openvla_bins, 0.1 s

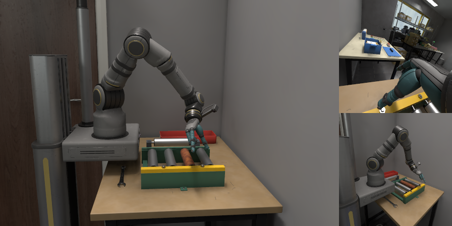R 104 120 938, 31 92 -24, -58 -1 -81, 60, tips 13 -10 103, 13 87 104, 5 37 63. Base. Camera 465, 1 -98 -21

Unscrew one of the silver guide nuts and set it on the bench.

128 126 132 126 126 129 190 128 128 128 128 128 128 128 128 128 128 128 128
